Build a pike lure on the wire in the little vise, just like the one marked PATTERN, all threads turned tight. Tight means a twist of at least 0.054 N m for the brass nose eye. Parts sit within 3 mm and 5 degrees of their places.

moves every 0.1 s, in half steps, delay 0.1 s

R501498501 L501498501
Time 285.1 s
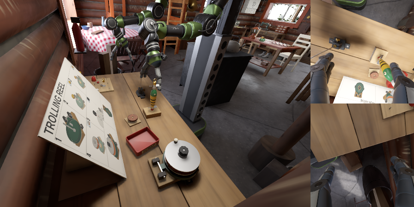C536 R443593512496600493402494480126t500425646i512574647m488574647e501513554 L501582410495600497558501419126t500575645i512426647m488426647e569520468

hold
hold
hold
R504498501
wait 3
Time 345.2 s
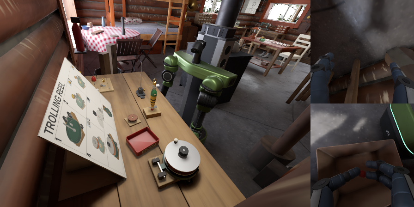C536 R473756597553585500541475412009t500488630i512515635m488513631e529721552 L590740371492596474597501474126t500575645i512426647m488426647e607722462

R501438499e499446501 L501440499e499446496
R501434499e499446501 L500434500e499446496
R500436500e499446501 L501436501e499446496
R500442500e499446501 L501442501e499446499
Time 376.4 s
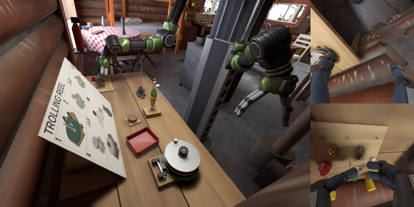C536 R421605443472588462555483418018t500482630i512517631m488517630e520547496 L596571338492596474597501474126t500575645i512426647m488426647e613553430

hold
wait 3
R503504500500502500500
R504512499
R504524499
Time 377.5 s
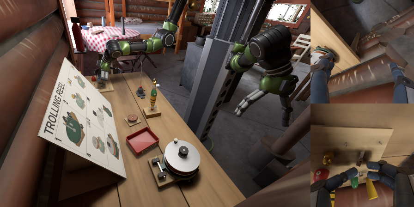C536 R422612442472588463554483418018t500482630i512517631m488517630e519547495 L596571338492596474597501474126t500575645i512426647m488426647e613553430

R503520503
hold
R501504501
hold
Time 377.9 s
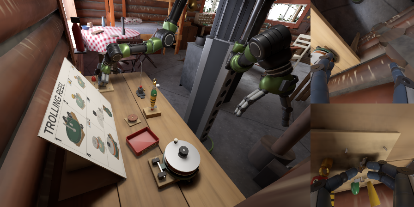C536 R422615443472588463555483418018t500482630i512517631m488517630e519547495 L596571338492596474597501474126t500575645i512426647m488426647e613553430

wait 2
R501500501t500505500i500495500m500495500
hold
Rt500505500i500495500
R501500501t500505500i500495500m500495500
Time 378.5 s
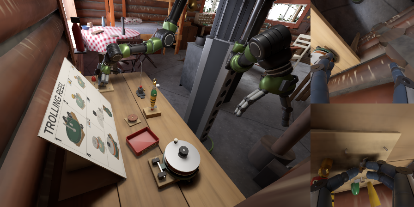C536 R422615443472588463554483418012t500485630i512514631m488514630e519547495 L596571338492596474597501474126t500575645i512426647m488426647e613553430

Rt500505500i500495500m500495500
R501502501t500500499i500500499
Rt500499499m500495500
Ri500501499m500495500
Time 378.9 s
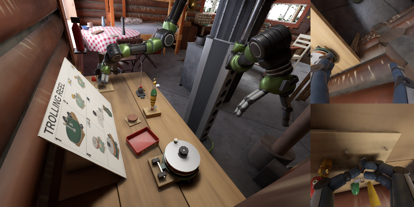C536 R422615443472588463554483418005t500488630i512512631m488509630e519547495 L596571338492596474597501474126t500575645i512426647m488426647e613553430

Rt500503499i500498500m500500499
Rt500504499i500497500
Rm500502500
hold
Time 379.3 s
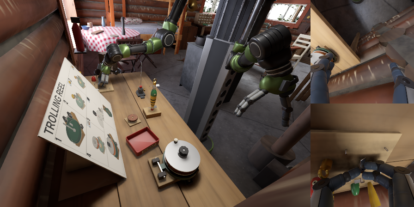C536 R422615443472588463554483418004t500489629i512512630m488507630e519547495 L596571338492596474597501474126t500575645i512426647m488426647e613553430

R501492501
R503478500
R511456500500498500500i500496499
R524436496500494500500
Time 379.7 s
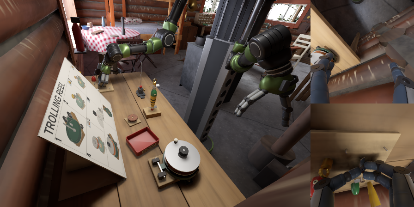C536 R422614443472588463554483418004t500490629i512513631m488508630e520547495 L596571338492596474597501474126t500575645i512426647m488426647e613553430

R551420492500488500500t500501500
R575412488500484500500
R595410485499480499500
R603408485499478499500i500497498
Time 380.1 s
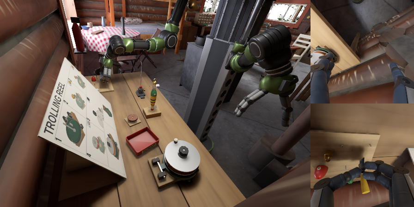C536 R431601441474588461560483422004t500489630i512512631m488508630e528550499 L596571338492596474597501474126t500575645i512426647m488426647e613553430

R605408484499476499500
R605408484500476500500
R605408484500476500500t500503498
R605406484500478500500
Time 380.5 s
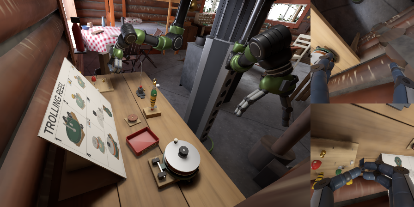C536 R446587439479588458568483429004t500489630i512512631m488508630e535552503 L596571338492596474597501474126t500575645i512426647m488426647e613553430

R605406484499478499500
R603406482499478499500t500502499
R603408482500476497500
R603412482501476499500
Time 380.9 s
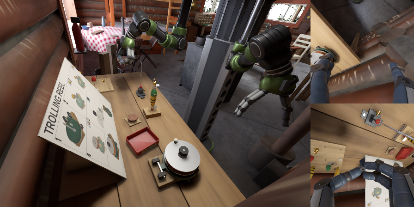C536 R465570435485588456577483439004t500489629i512512631m488508630e542553507 L596571338492596474597501474126t500575645i512426647m488426647e612553430

R598432485501480499500
R588458486499486499500
R568486489499490499500
R547502493
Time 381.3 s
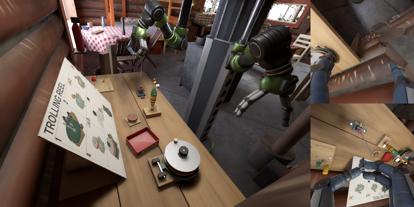C536 R481559432489588455583483447004t500489629i512512631m488508630e545553508 L596571338492596474597501474126t500575645i512426647m488426647e612553430

R525506497t500501500
hold
R504500501
hold
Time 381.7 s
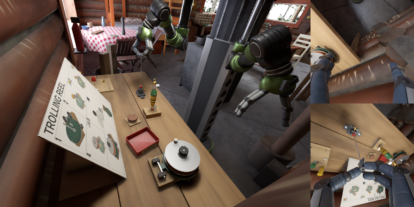C536 R486560432491588454584483449004t500489630i512512631m488508630e546554510 L596571338492596474597501474126t500575645i512426647m488426647e612553430

hold
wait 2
R501500501
R501504501
R500508500
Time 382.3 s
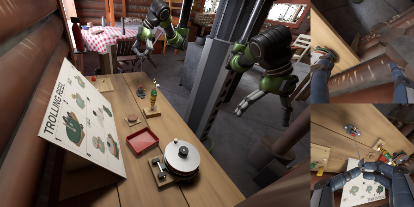C536 R486560432491588454584482449004t500489630i512512631m488508630e546554510 L596571338492596474597501474126t500575645i512426647m488426647e613553430

R501512501
R501512501
R501512501
R501512501
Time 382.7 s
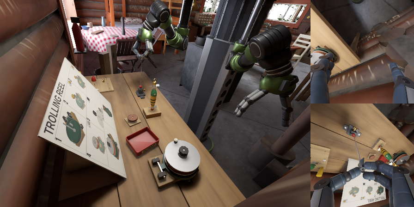C536 R486562432491588454584482449004t500489630i512512631m488508630e546554510 L596571338492596474597501474126t500575645i512426647m488426647e612553430

R500512503
R500512503
R500512503
R501512501
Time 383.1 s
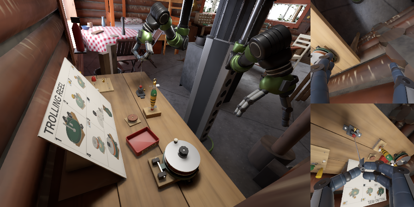C536 R486564432491588454584482449004t500489630i512512631m488508630e547554512 L596571338492596474597501474126t500575645i512426647m488426647e612553430

R501512501
R501512501
R501510501
R501508501
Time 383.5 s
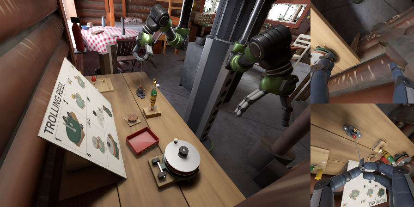C536 R486567431491588454584482449004t500489630i512512631m488508630e548554512 L596571338492596474597501474126t500575645i512426647m488426647e612553430

hold
hold
hold
R500506503
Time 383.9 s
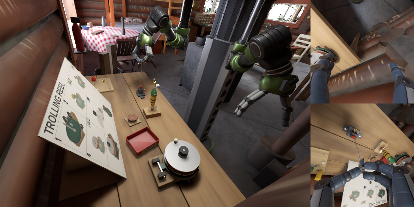C536 R486568431491588454584482449004t500489630i512512631m488508630e548554513 L596571338492596474597501474126t500575645i512426647m488426647e612553430

R500518503
R501536501
R503554503
R503568503
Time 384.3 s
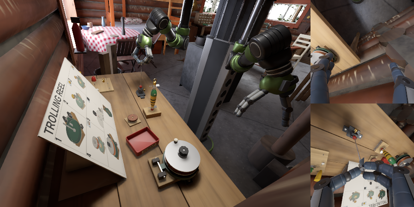C536 R485571431491588454584482449004t500489630i512512631m488508630e549554515 L596571338492596474597501474126t500575645i512426647m488426647e612553430

R503578503
R501584501
R500586503
R500584503
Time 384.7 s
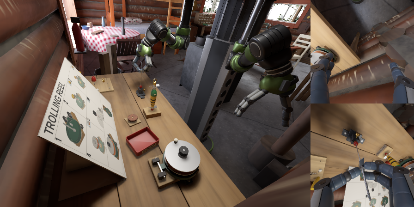C536 R485585431491588454584482449004t500489630i512512630m488508630e552554518 L596571338492596474597501474126t500575645i512426647m488426647e612553430

R501578504
R503566503
R503552503
R501536501
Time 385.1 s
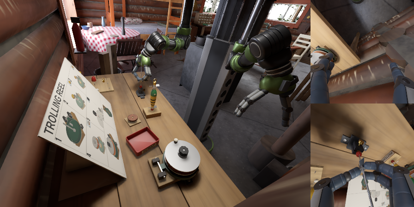C536 R485597432491588454584482449004t500489630i512512630m488508630e553553520 L596571338492596474597501474126t500575645i512426647m488426647e612553430

R501526501
hold
hold
hold
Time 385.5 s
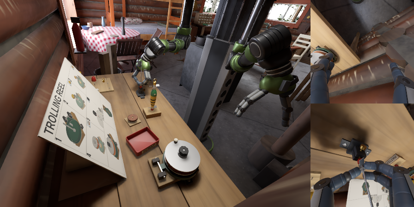C536 R485602431491588454584482449004t500489630i512512630m488508630e553553520 L596571338492596474597501474126t500575645i512426647m488426647e612553430

hold
R503500503i500499500
Rt500500501i500499500
R501500501t500498500i500502500m500502500
Rt500497500i500503500m500503500
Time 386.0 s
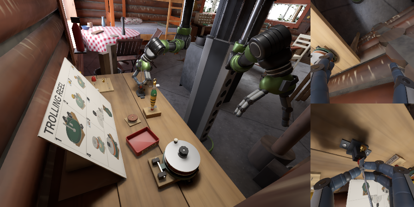C536 R486602432491588454584482449005t500488630i512512631m488508630e553553520 L596571338492596474597501474126t500575645i512426647m488426647e612553430

Rt500496499i500504500m500505500
Rt500492499i500508500m500510500
Rt500485500i500515500m500517501
Rt500486500m500517501
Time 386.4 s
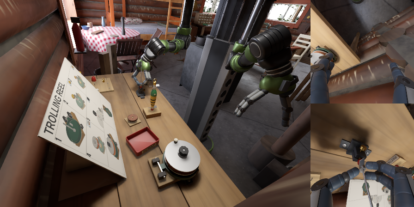C536 R485602431491588454584482449013t500484630i512516631m488512630e553553520 L596571338492596474597501474126t500575645i512426647m488426647e612553430

Rm500512500
hold
hold
Rm500501500
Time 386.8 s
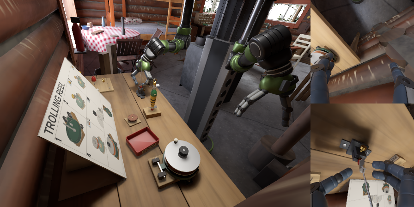C536 R485602431491588454584482449042t500470630i512529631m488529630e553553520 L596571338492596474597501474126t500575645i512426647m488426647e612553430

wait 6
R503496506
R508490511
R514478523
R522462537
R510452555
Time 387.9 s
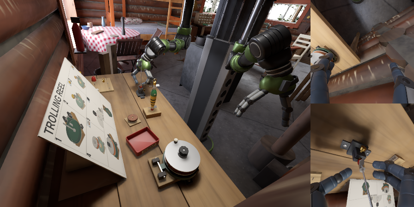C536 R487600434491588454584482449042t500470630i512529631m488529630e555553523 L596571338492596474597501474126t500575645i512426647m488426647e612553430

R483450573
R449456582500502500500
R419466580501504501500
R395476564503506503500
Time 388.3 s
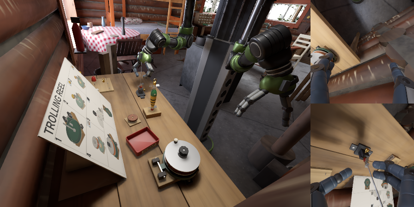C536 R483592445491588454584482449042t500470630i512529631m488529630e559552525 L596571338492596474597501474126t500575645i512426647m488426647e612553430

R380486543504508504500
R371496526506512506500
R368502512506514506500
R367504505506516506500
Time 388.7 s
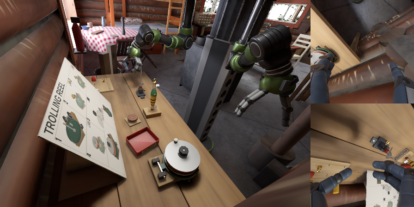C536 R463590452487589456582485445042t500470630i512529631m488529630e551554516 L596571338492596474597501474126t500575645i512426647m488426647e612553430

R367504502507516507500
R367506502507518507500
R367506502507518507500
R367506502507518507500
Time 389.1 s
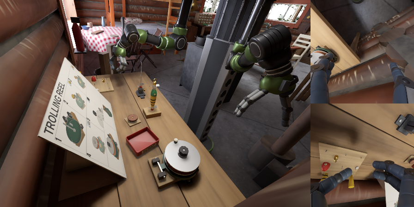C536 R443591452482590460578488438042t500470630i512529631m488529630e540553508 L596571338492596474596501474126t500575645i512426647m488426647e612553430

R368504501507516507500
R368504501506516506500
R368504501506516506500
R370504502507516507500
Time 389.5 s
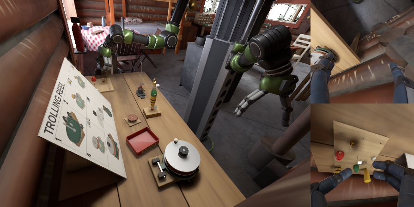C536 R420593452475591466572493431042t500470630i512529631m488529630e523549500 L596571338492596474597501474126t500575645i512426647m488426647e612553430

R371504501507516507500
R381508502506514506500
R397512504504512504500
R422516504503508506500
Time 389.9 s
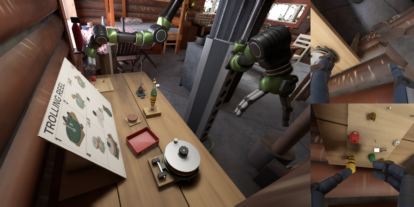C536 R396594452470591472565498424042t500470630i512529631m488529630e501537491 L596571338492596474597501474126t500575645i512426647m488426647e613553430

R448516504
R473512504
R489506503
hold
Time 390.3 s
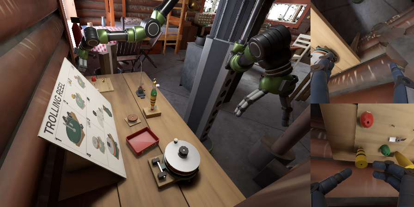C536 R387597453467591473563500422042t500470630i512529631m488529630e494532489 L596571338492596474597501474126t500575645i512426647m488426647e613553430

hold
hold
hold
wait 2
R503506503
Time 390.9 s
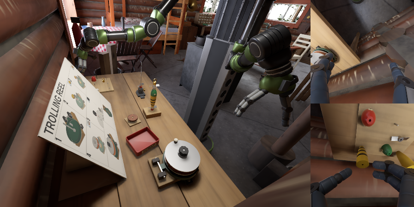C536 R386597453467590473562500422042t500470630i512529631m488529630e494532489 L596571338492596474597501474126t500575645i512426647m488426647e613553430

R503516503501502499500
R501528501
R503534500
R503532500
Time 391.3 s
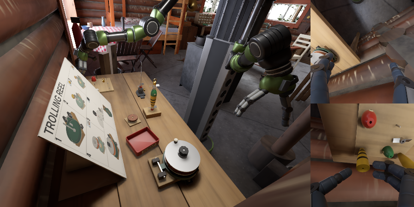C536 R386601453467591474562500421042t500470630i512529631m488529630e493531489 L596571338492596474597501474126t500575645i512426647m488426647e613553430

R501522501
R501512501
hold
hold
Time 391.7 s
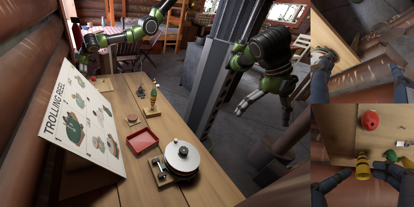C536 R386605453467591474562500421042t500470630i512529631m488529630e491530488 L596571338492596474597501474126t500575645i512426647m488426647e613553430

hold
Rt500505500i500495500m500496500
Rm500495500
Rt500505500i500495500
Rt500505500i500495500m500495500
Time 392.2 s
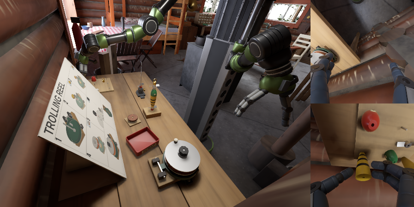C536 R386605453467591474562500421033t500475630i512525631m488525630e491530488 L596571338492596474597501474126t500575645i512426647m488426647e613553430

Rt500505500i500495500m500495500
Rt500505500i500495500m500495500
Rt500505500i500495500m500495500
Rt500505500i500495500m500495500
